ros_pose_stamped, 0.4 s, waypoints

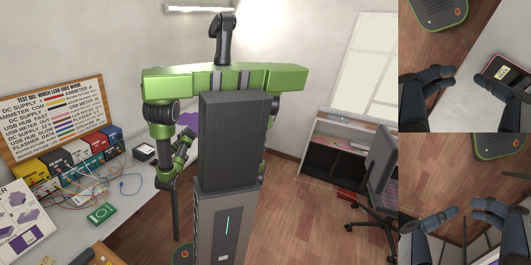R 318 -385 928, 0 0 -100, 11 99 0, 19, tips 0 -19 130, 12 18 130, -12 18 130. L 403 124 871, 0 0 -100, 36 93 0, 28, tips 0 24 129, 12 -22 130, -12 -22 130. Base. Camera -712 260 1757, 84 -21 -50, -23 -97 2
right_pose: {position: {x: 0.3177, y: -0.3854, z: 0.9283}, orientation: {x: -0.055, y: -0.998, z: -0.001, w: 0.001}}
right_gripper: {position: 0.0193}
right_thumb: {thumb_x: 0.0000, thumb_y: -0.0186, thumb_z: 0.1295}
right_index: {index_x: 0.0115, index_y: 0.0175, index_z: 0.1302}
right_middle: {middle_x: -0.0115, middle_y: 0.0179, middle_z: 0.1302}
left_pose: {position: {x: 0.4028, y: 0.1236, z: 0.8709}, orientation: {x: -0.185, y: -0.983, z: 0.000, w: 0.001}}
left_gripper: {position: 0.0285}
left_thumb: {thumb_x: 0.0000, thumb_y: 0.0236, thumb_z: 0.1290}
left_index: {index_x: 0.0115, index_y: -0.0219, index_z: 0.1303}
left_middle: {middle_x: -0.0115, middle_y: -0.0220, middle_z: 0.1304}
base: {forward: 0.0000, left: 0.0000, turn_left: 0.000}

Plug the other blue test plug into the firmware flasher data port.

right_pose: {position: {x: 0.3175, y: -0.3849, z: 0.9287}, orientation: {x: -0.055, y: -0.998, z: -0.001, w: 0.001}}
right_gripper: {position: 0.0196}
right_thumb: {thumb_x: 0.0000, thumb_y: -0.0186, thumb_z: 0.1296}
right_index: {index_x: 0.0115, index_y: 0.0174, index_z: 0.1303}
right_middle: {middle_x: -0.0115, middle_y: 0.0178, middle_z: 0.1303}
left_pose: {position: {x: 0.3886, y: 0.2690, z: 0.8676}, orientation: {x: -0.106, y: -0.994, z: 0.008, w: -0.006}}
left_gripper: {position: 0.0266}
left_thumb: {thumb_x: 0.0000, thumb_y: 0.0225, thumb_z: 0.1295}
left_index: {index_x: 0.0115, index_y: -0.0213, index_z: 0.1307}
left_middle: {middle_x: -0.0115, middle_y: -0.0210, middle_z: 0.1309}
